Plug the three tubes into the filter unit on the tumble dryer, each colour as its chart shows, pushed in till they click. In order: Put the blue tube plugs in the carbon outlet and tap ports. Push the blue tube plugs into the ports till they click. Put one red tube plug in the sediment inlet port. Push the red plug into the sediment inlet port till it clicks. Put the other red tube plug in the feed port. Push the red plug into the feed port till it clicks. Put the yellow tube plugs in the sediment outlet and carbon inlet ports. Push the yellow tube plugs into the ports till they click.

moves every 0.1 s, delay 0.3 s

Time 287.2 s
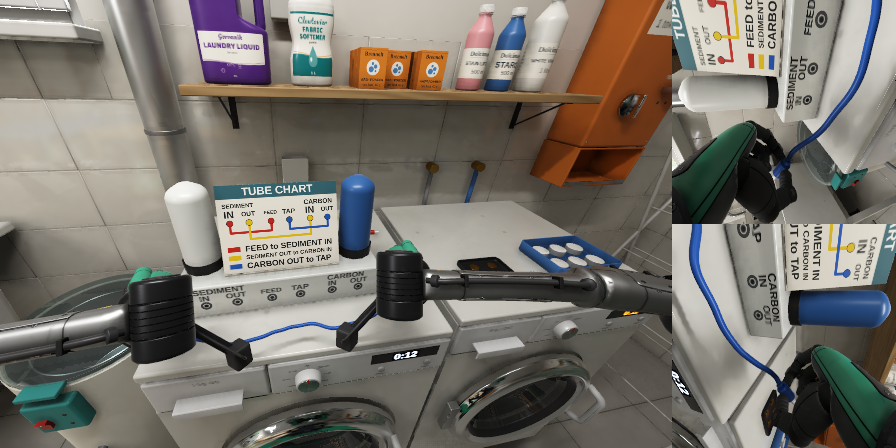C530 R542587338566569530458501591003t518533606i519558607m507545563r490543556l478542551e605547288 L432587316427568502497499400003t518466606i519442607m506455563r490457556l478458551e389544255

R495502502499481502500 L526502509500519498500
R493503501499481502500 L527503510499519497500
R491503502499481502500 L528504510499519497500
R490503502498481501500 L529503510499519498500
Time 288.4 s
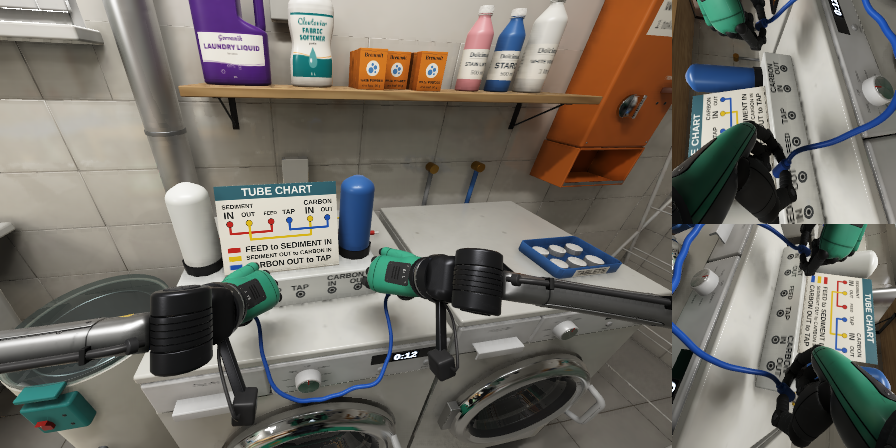C530 R530592343521574564405501530003t517533606i519558607m507545563r490543556l478542551e619545271 L468592330455573551424499435003t518466606i519442607m506455563r490457556l478458551e392545259

R488506506499481501500 L522506513499519499500
R488506506499482501500e495496508 L521506513499518499500e507494508
R489505505500484500500 L518505512500516499500
R492503504500488500500 L514503508500512499500
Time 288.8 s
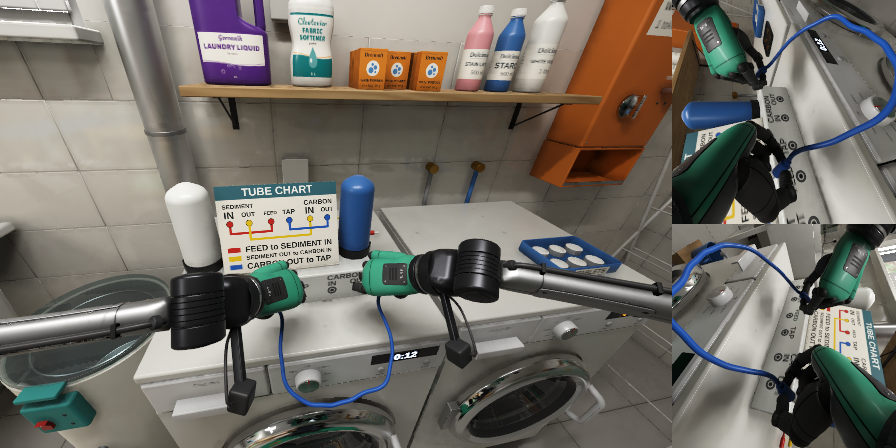C530 R523595345500576565400501500003t517533606i519558607m507545563r490543556l478542551e618545272 L480595336474575561408499461003t518466606i519442607m506455563r490457556l478458551e395545262

R495502502499492500500 L509502505500508499500
R497501501500496500500
R499500500500498500500 L501500501
L500500500
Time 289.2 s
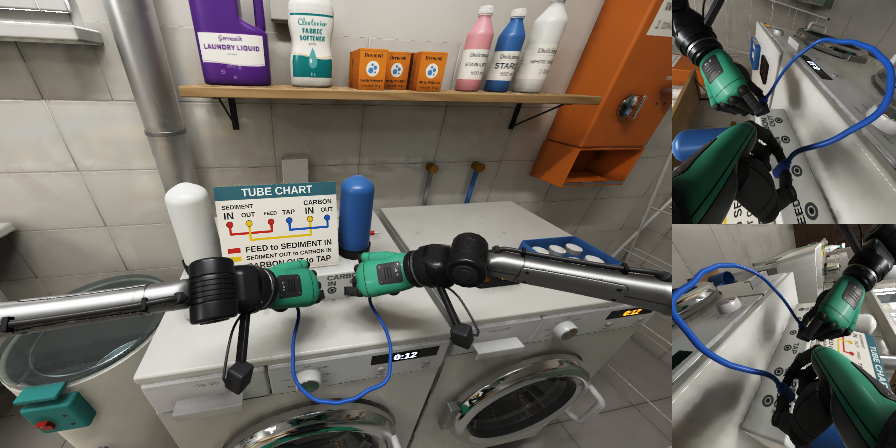C530 R519597347488576564402500482003t517533606i519558607m507545563r490543556l478542551e616544276 L487597340486575564402500479003t518466606i519442607m506455563r490457556l478458551e397543265

hold
hold
hold
R500504500499501500500 L500504501498500500500
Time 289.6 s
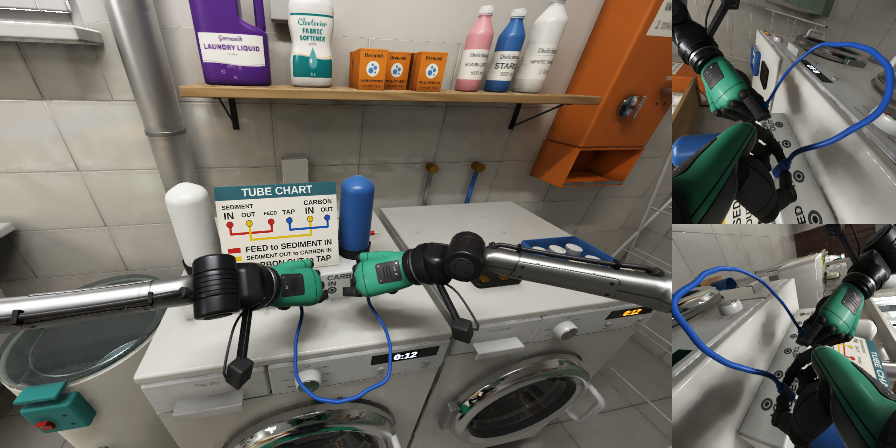C530 R519597347487576564402500480003t517533606i519558607m507545563r490543556l478542551e616544276 L487597340486575564402500480003t518466606i519442607m506455563r490457556l478458551e397543265

R500510502497501500500 L500510502497500499500
R500518504495502499500 L501517503495499499500
R500523506493502499500 L501522504494498499500
R500523507493502499500 L500522506495498499500
R500519508495501499500 L499519507496499499500
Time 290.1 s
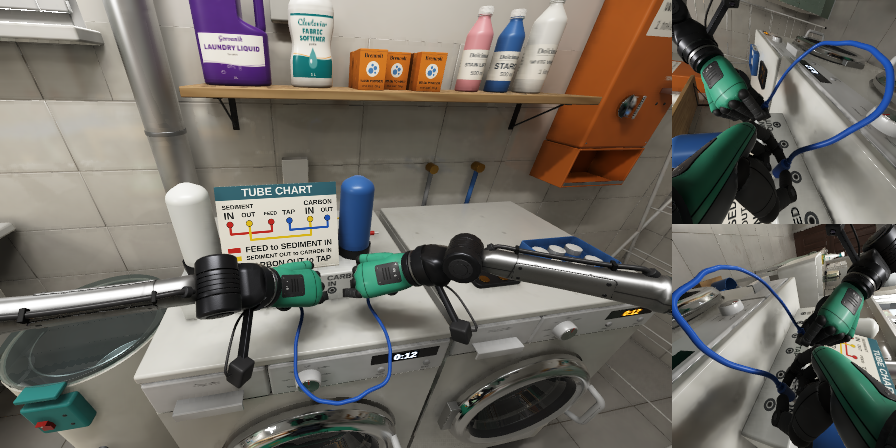C530 R519600347488578562402500481003t517533606i519558607m507545563r490543556l478542551e615545278 L487600341487577562402500479003t518466606i519442607m506455563r490457556l478458551e399544266

R500513506 L500512505
R500507504499501500500 L500506504
L500502502
hold
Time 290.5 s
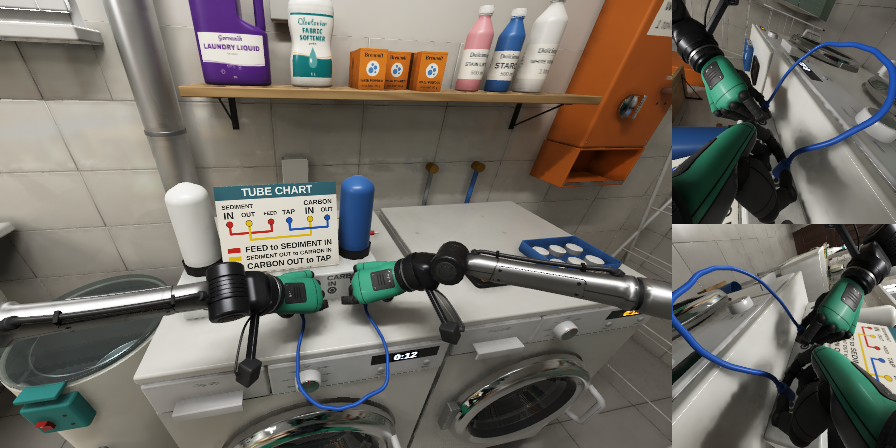C530 R519609350490583555401500483003t517533606i519558607m507545563r490543556l478542551e611548281 L487609343487582556403500477003t518466606i519442607m506455563r490457556l478458551e401547268

hold
hold
R500499501 L499499500499500499500
R500499502499499499500 L499499501497501499500
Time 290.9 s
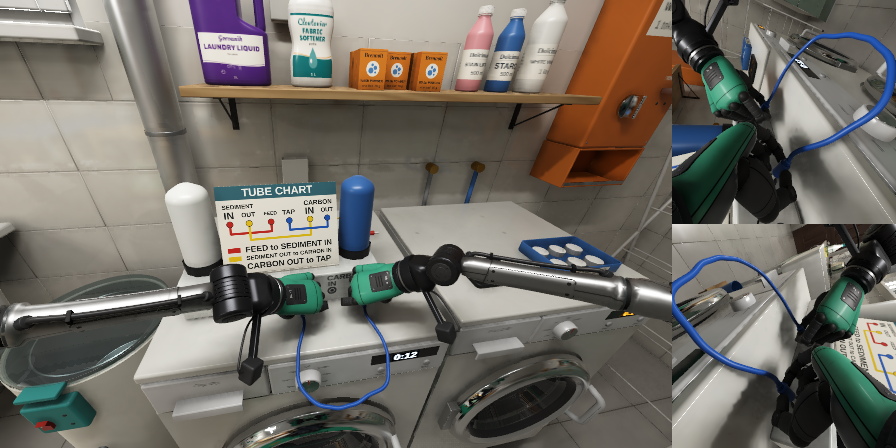C530 R519610351491583555401500484003t517533606i519558607m507545563r490543556l478542551e611548282 L487610344487582556403500478003t518466606i519442607m506455563r490457556l478458551e402547268

R499499503 L499498503497501499500t502491496i501508497
R499499504499500500500t502506497 L500498504
R500499504501500500500 L499499504501500501500
R499498502504499501500 L499498503504501501500e500498500
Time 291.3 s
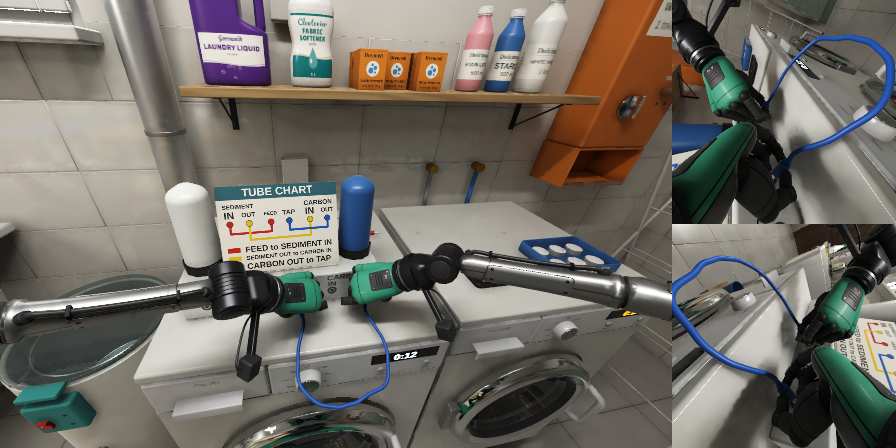C530 R519610352491584554401500483003t517533606i519558607m507545563r490543556l478542551e610548282 L487610344488584554402500479003t518466606i519442608m506455563r490457556l478458551e402546268

R500497502506499502500 L500498501506501501500
R500497502507499502500 L499497501507501502500
R500497503508499501500 L499497501507501502500
R500496503508499501500 L499497502507501501500
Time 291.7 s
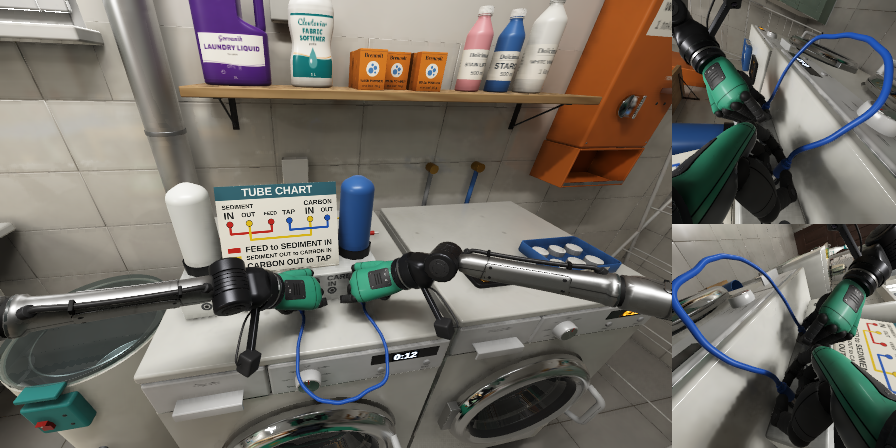C530 R519609353489580558402500482003t518533606i519558607m507545563r490543556l478542551e611548282 L487609346488580559402500480003t518466606i519442608m506455563r490457556l478458551e402546269

R500496504506499501500 L499497503506500501500
R500497505 L498497505
R500498506 L499499505501500500500i502509495
R500499506 L498500505
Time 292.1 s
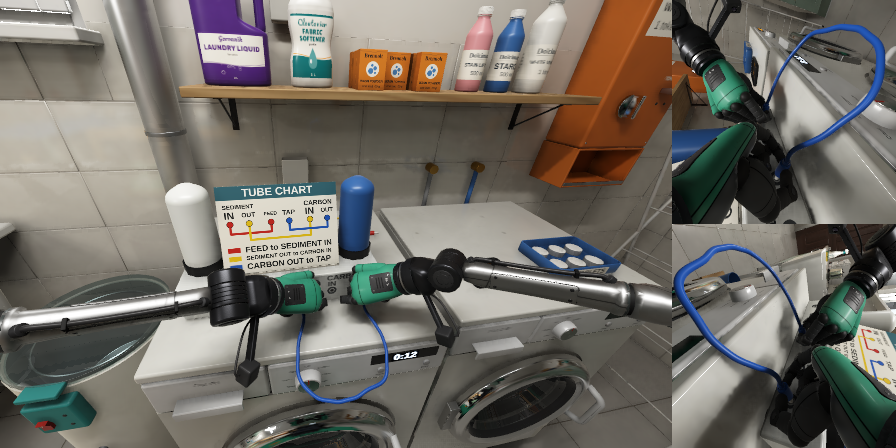C530 R518608354487575565402501480003t519533606i519558608m507545563r490543556l478542551e612549281 L487608346487575565402500481003t519466606i519442609m506455563r490457556l478458551e401549267

R500499506 L498500505
hold
R500499503
hold
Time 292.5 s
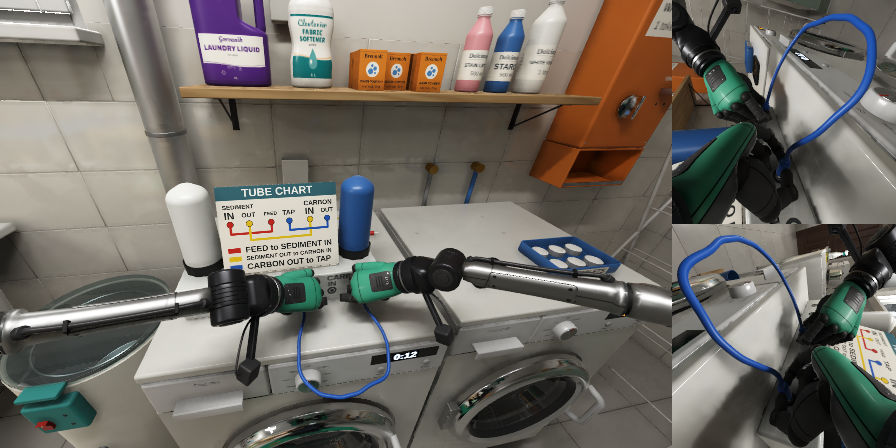C530 R518608355487574565402501480003t519533606i519558608m507545563r490543556l478542551e611549282 L487608348487574566402500481003t520466606i520442609m506455563r490457556l478458551e401549268

hold
hold
hold
R500499501t499504498i500494497 L500500500t500495498i500506497
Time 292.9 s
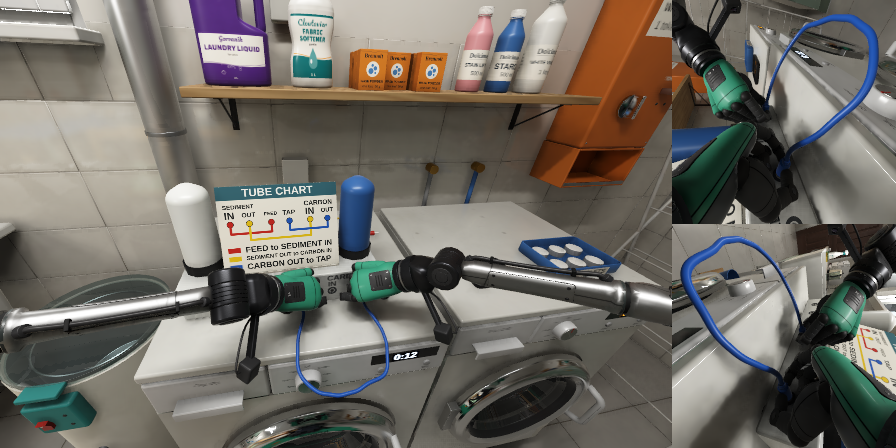C530 R518608355487575565402501480003t519533606i519558608m507545563r490543556l478542551e611549282 L486608348487574566402500481003t520466606i520442609m506455563r490457556l478458551e401549268

R501499500t500501500i500499500 L500500499t500499500i500501500
R501499499501500501500t500499500i500501500e501497499 L500500499t500501500i500499500
R501499498t501498500i501501500 L500500497501500500500t500502500i500498500
R501499493501500501500t500497501i500502500 L501500492502500501500t500502499i500498499
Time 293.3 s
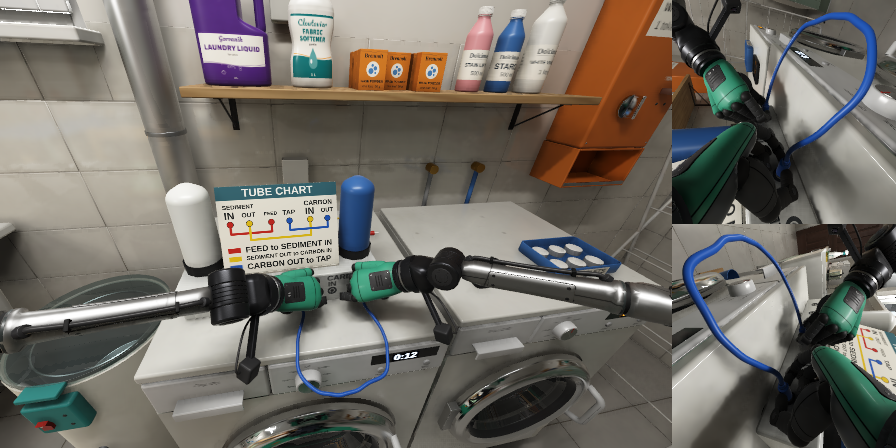C530 R518608355487574566402500480004t519533606i518559608m507545563r490543556l478542551e611549281 L486608348487574566402500481004t519467607i520441609m506455563r490457556l478458551e401549267

R503500486502500500500t500497501i500502500 L503500486502500501500t500503500i500498500
R504500483503500500500t499495500i499505499m500499503r500498502l500499502 L504500483503500500500t499505500i499494499m500501503r500502502l500501502
R504500484t499498499m500499507r500499504l500499503 L503500484503500500500t499503500m500501507r500502504l500501503
R502500491501500501500t499499499m500498507r500498507l501497504 L501501491t499501500i499497499m500502507r500503504l501503504
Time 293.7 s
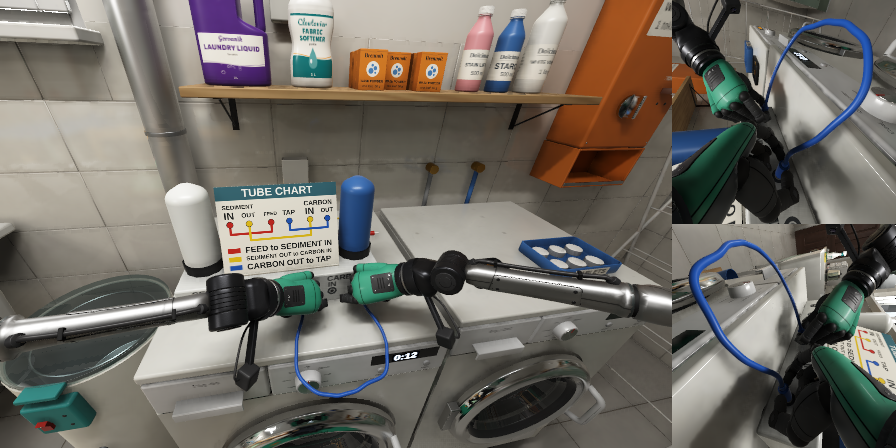C530 R519608352486573567402500480008t519530607i519561608m507545563r490543556l478542551e613548279 L487608345486572568402500481007t519469606i520439609m506455563r490457556l478458551e400550266

R500500497t499501500i499501500m500500506l501499505 L501500497t499499500i499500500m500500506r500501506l501501505
R499501500500500500500m500500505r500500504 L500500500m500500505
R500500500t499503500i500498500r500499504l500500504 Lt499497500i499503500r500500505l500500504
Rt500505500i501495500 Lt500495500i500505500
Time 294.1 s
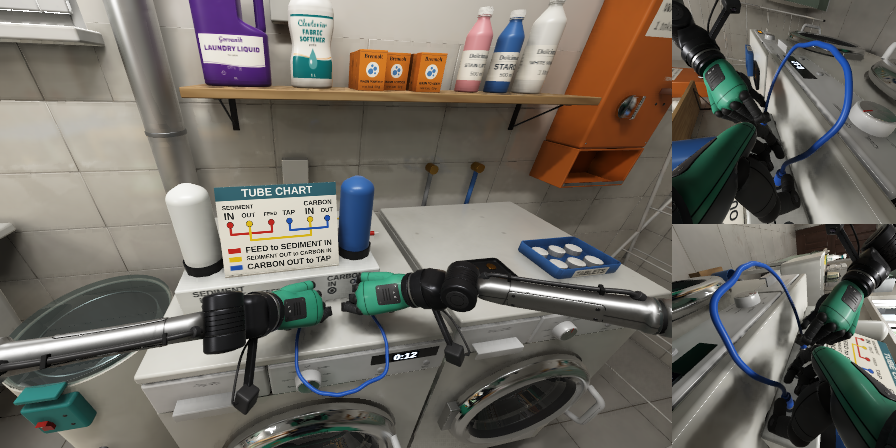C530 R520608348486571569402500480011t518528606i518565607m507543571r490541563l478539556e616548276 L488608341486571569402500481011t518472606i518434608m506457571r490460562l479461556e398553264

R500499500t500505500 L500500500i500505500m500500501
Ri500495500 L500500501t500497500i501505500
Ri500495500 Li501505500
Rt499501500 Lt500498500i501505500
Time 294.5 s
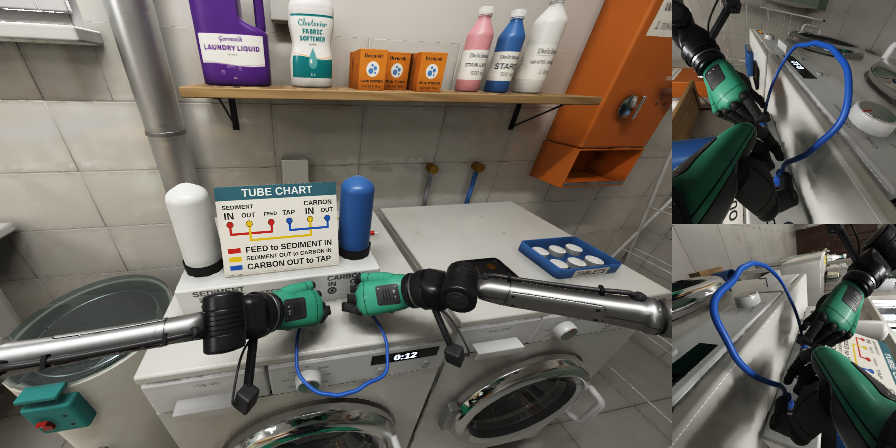C530 R520608348486571569402500480004t518533607i518561608m507543574r490540566l478539559e615548276 L488608341486571569402500481004t518467606i518439608m506457574r490460566l478461559e398553264

Rt500502500i501495500 Lt500498500i500505500
Rt500503500i501495500 Lt500497500i500505500
Rt500503500 Lt500497500i501506499
Rt500503500i500495499 Lt500497500i501506498
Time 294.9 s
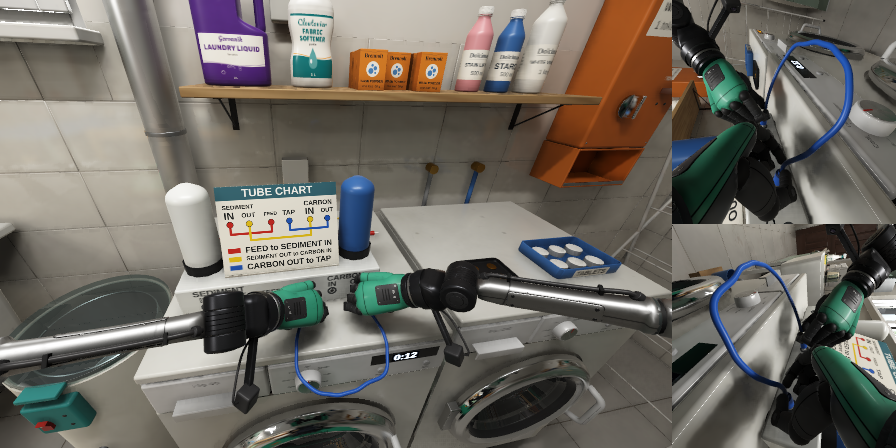C530 R520608348486571569402500480001t517534607i519557608m507543574r490540566l478539559e615548276 L488608341486571569402500481000t518465606i519444609m506457574r490460566l478461559e398553264

Rt500504500i500494499 Lt500496500i500502499
Rt500504499i500499499 L499500500
Rt500501498i500498498 Lt500498498i501505497
Rt500505497i501494497m500500499r500500499l501500499 Lt501495496i502509495m500500497r500500497l501499498
Rt501507496i502491495m500500497r500500497l501500497 Lt501493495i503512493
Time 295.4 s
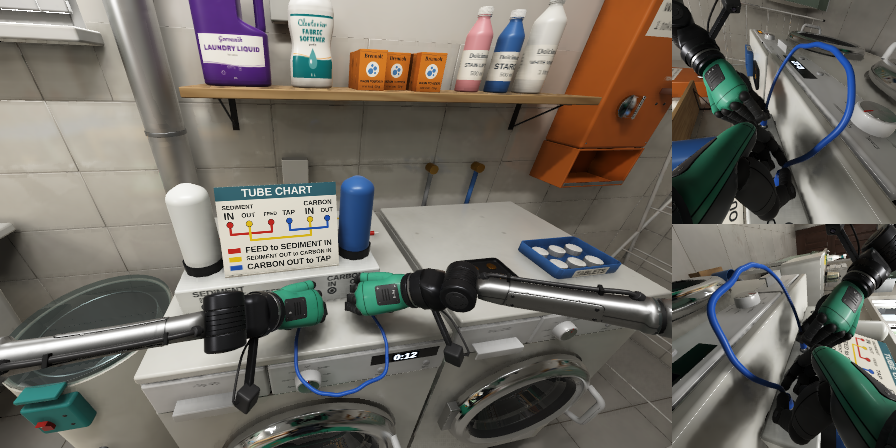C530 R520608348486571569402500480000t517537608i518555609m507543574r490540566l478539559e615548276 L488608341486571569402500481000t518463607i518444610m506457574r490460566l478461559e398553265

Rt501509495i502490494 Li502511494m500500497r500500497l501499497
Rt501509495m500500497r500500497 Lm500500497r500500497
Rm500500497r500500497l501501498 Lm500500497r500500497l500500498
Rm500500497l501501498 Lm500500497r500500497l500500498
Rm500500497r500500497l501501498 Lm500500497r500500497l500500498
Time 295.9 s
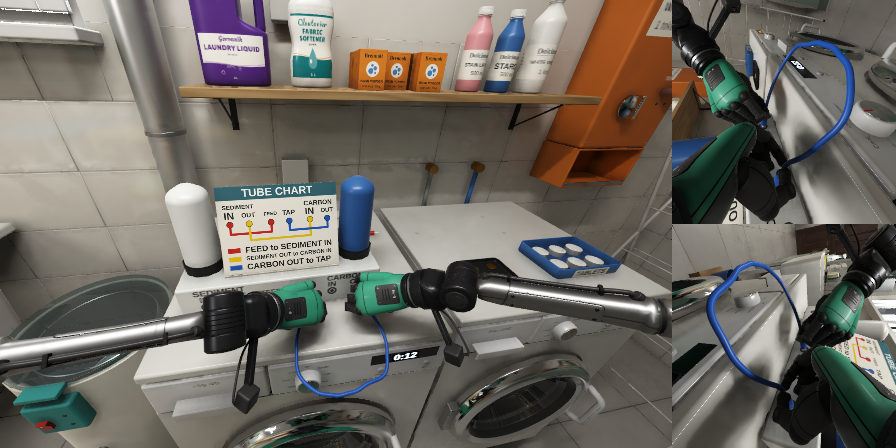C530 R520608348486571569402500480000t518537607i519554608m507543571r490540563l479539557e615548276 L488608341486571569402500481000t518463606i519446609m507457570r490460562l479460556e398553264

Rm500500497r500501497l500500498 Lm500500497l500499498
Rm500500497l500500498 Lm500500497r500499497l500499498
Rm500500497r500501497l500500498 L499500501m500500497l500499498
Rl500501498 L498500507m500499498l500499498
Rm500501498r500501498 L497500513m500499498r499499499
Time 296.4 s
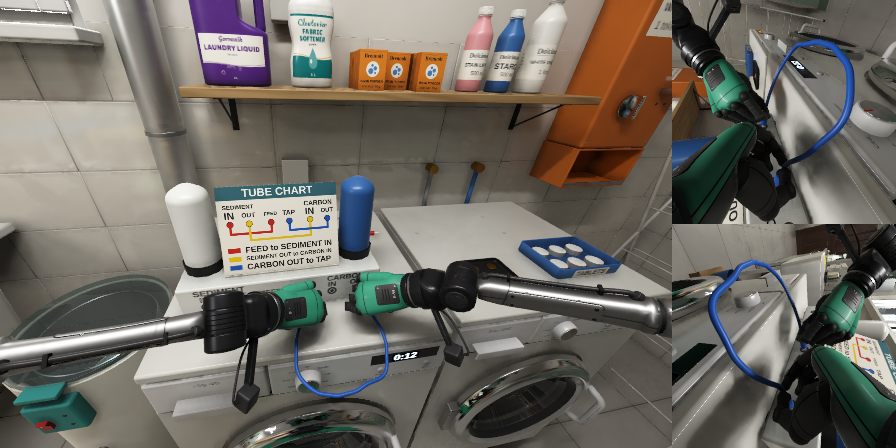C530 R520608348486571569402500480000t518537607i519554608m507544565r490541559l479540553e615548276 L488608341486571569402500481000t518463606i519446609m507457565r490459558l479459553e398553264

Rr500501499l500501499 L496499515m500499499
Rm500501499r500502499 L495499514m500499499r500498499
L496500510
L497500508i501509496r500499499
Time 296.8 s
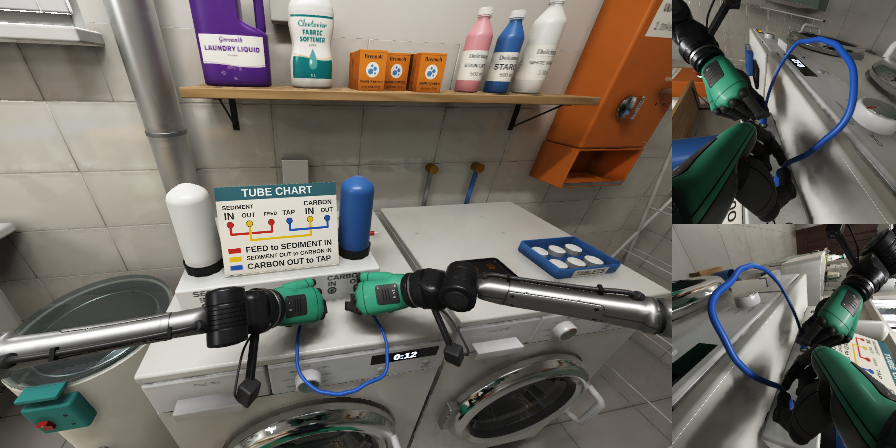C530 R520608349486571569402500480000t518537607i519554608m507544563r490542556l478541551e615548277 L488608344487571569402500481000t519464605i519447607m507455563r490458556l478458551e399553266

L497501508
L495501507
L494500507
L494500508
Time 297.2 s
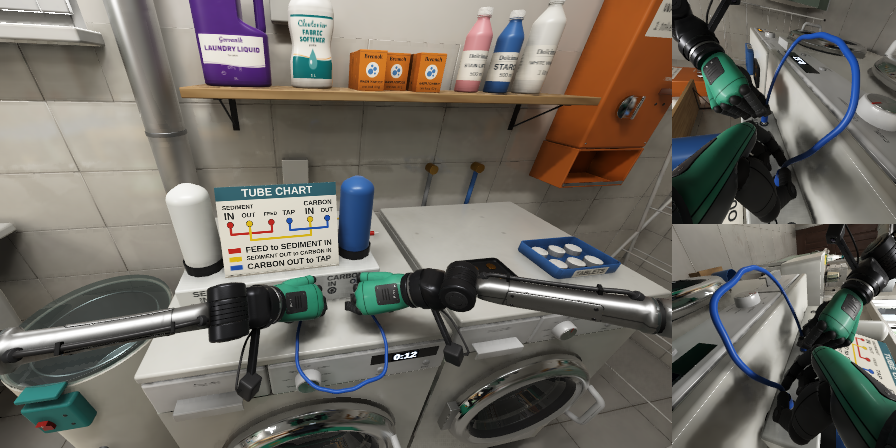C530 R520608349486571569402500480000t518537607i519554608m507545563r490543556l478541551e615548277 L488608345487571569402500481000t519464605i519447607m507455562r490457556l478458551e399552266

L495499509
L496499509
Ri502491495 L497500509
L497501510
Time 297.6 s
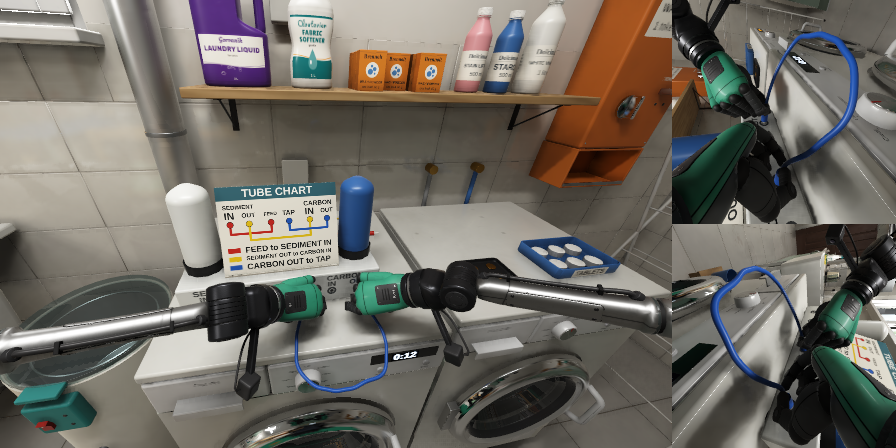C530 R520608349486571569402500480000t518537607i519554608m507545563r490543556l478541551e615548277 L487608345487571569402500481000t519464605i519447607m507455562r490457556l478458551e399552266

R500501501
hold
hold
hold
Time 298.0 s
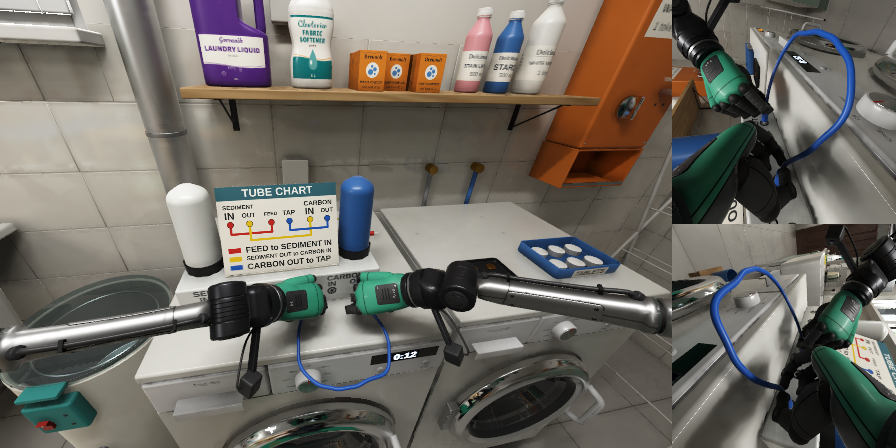C530 R520608349486571569402500480000t519537607i522553608m507545563r490543556l478541551e615548277 L488608345487571569402500481000t519464604i519447607m507455562r490457556l478458551e400552267

R500501502 L496500505
R499501503 L497500502
R499501505 L498501500
R499501507 L498501499
L498500500
hold
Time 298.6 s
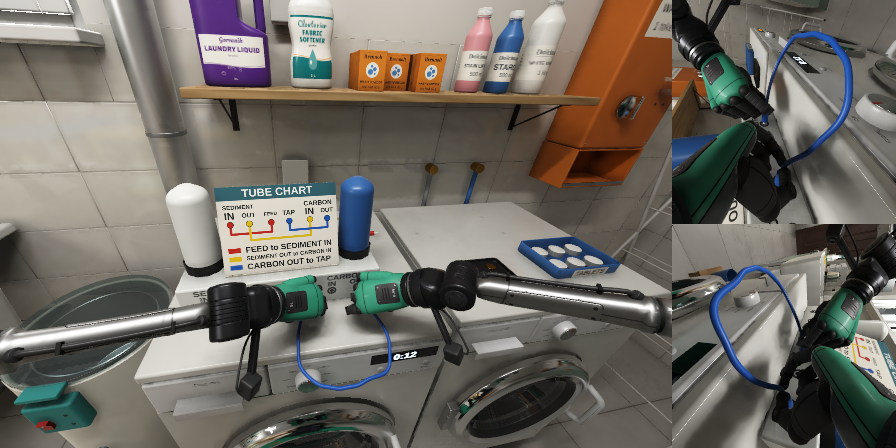C530 R520608349486571569402500480000t519537607i522553607m507545563r490543556l478541551e615548277 L488608344486571570402500481000t519464605i519447607m507455562r490457556l478458551e399553266

L499501502
hold
R499500505
R499500508
R499500510
R499500510
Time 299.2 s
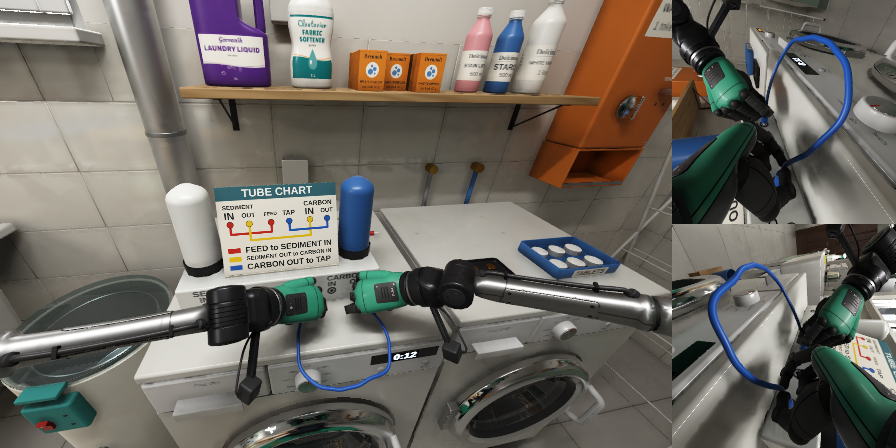C530 R519608350486571569402500480000t519537606i522553607m507545563r490543556l478541551e615548278 L488608344486571570402500481000t518464606i519446608m507455562r490457556l478458551e399553266

R499500510i499492498
hold
R500500509
hold
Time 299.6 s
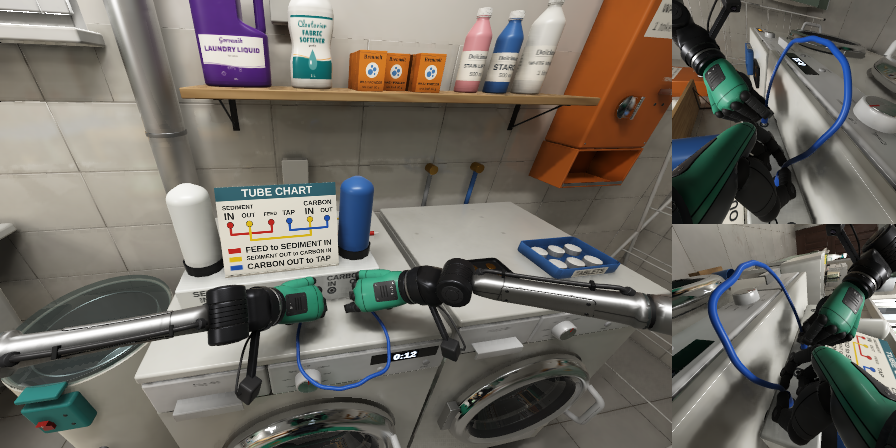C530 R519608351486572568402500480000t519537606i523552606m507545563r490543556l478541551e614548279 L488608344486570570402500481000t518464606i519446608m507455562r490457556l478458551e399553266

R498501509i496494499
R497500509
L499501502
Ri500492498
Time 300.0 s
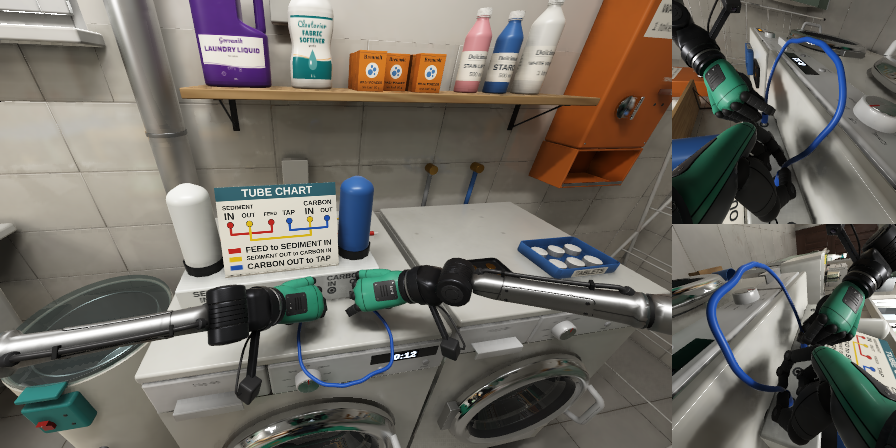C530 R519608351486571568402500480000t519537606i523552605m507545563r490543556l478541551e614548279 L488608344486570570402500481000t518464606i519446609m507455562r490457556l478458551e399553266

R500498510
R501499510
R501500510
Ri497493499
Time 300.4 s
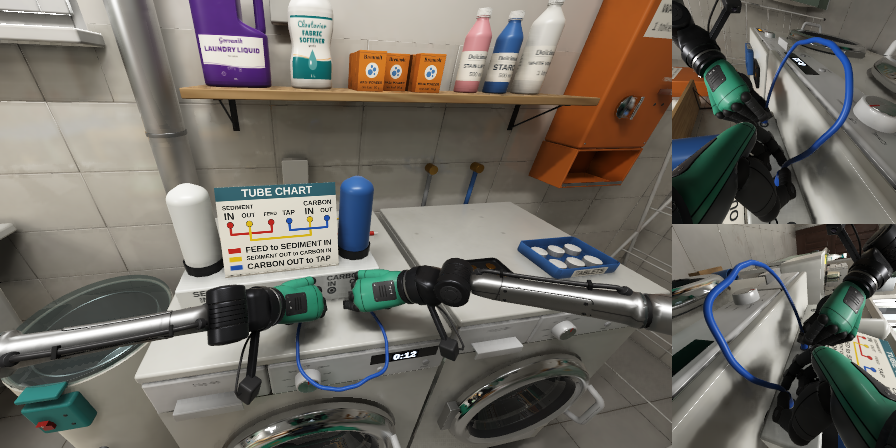C530 R519608351486572568402500480000t518537606i522552605m507545563r490543556l478541551e614548279 L488608344486570570402500481000t518464606i519446609m507455562r490457556l478458551e399553266

Li502510494
hold
R500499510
Ri501493498
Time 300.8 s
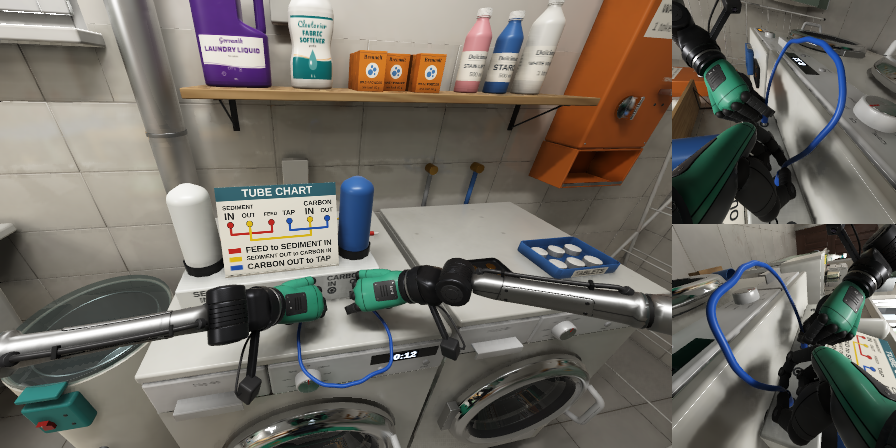C530 R519608351486572568402500480000t518537606i521552605m507545563r490543556l478541551e614548279 L488608344486570570402500481000t518464606i519446609m507455562r490457556l478458551e399553266

hold
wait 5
R501499511
hold
R501499510
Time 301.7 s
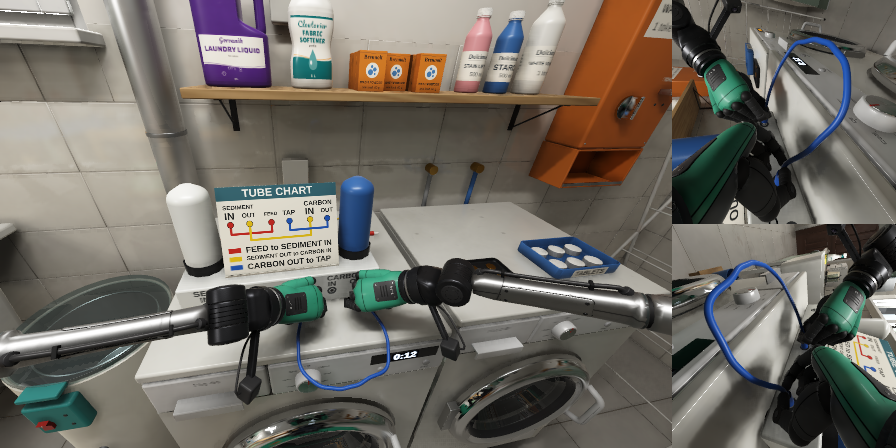C530 R519608351486572568402500480000t517536606i519552605m507545563r490543556l478541551e614548279 L488608344486570570402500481000t518464606i519446609m507455562r490457556l478458551e399553266

R499500510
R498499510
hold
R500498510
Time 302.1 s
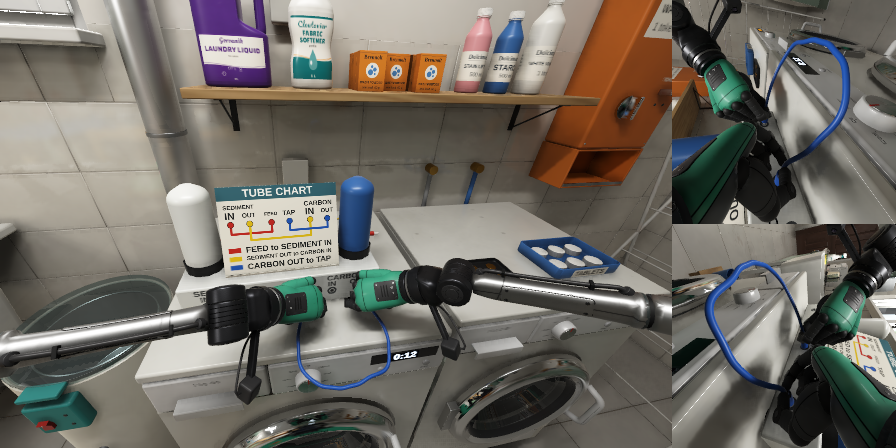C530 R519609351486572568402500480000t517536606i519552605m507545563r490543556l478541551e614548279 L488608344486570570402500481000t518464606i519446609m507455562r490457556l478458551e399553266

R501498510
R502499510
hold
hold
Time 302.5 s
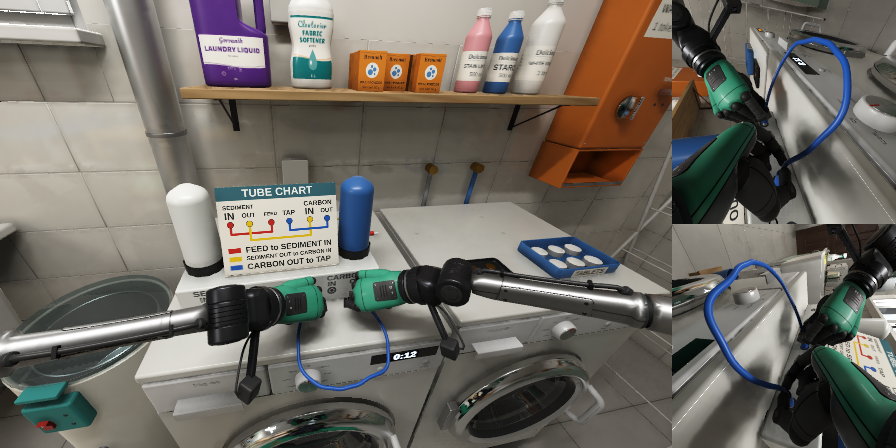C530 R519608351486572568402500480000t517536606i519552605m507545563r490543556l478541551e614548279 L488608344486570570402500481000t518464606i519446609m507455562r490457556l478458551e399553266

R499499510
hold
hold
hold
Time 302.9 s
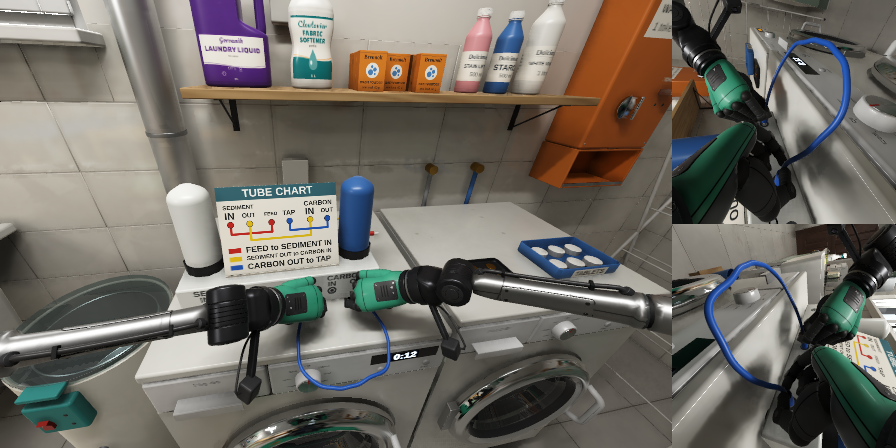C530 R519609351486572568402500480000t517536606i520552605m507545563r490543556l478541551e614549279 L488608344486570570402500481000t518464606i519446609m507455562r490457556l478458551e399553266

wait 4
R500499511
hold
R501499510
R502499510
R501499511
R499500511
R498499510
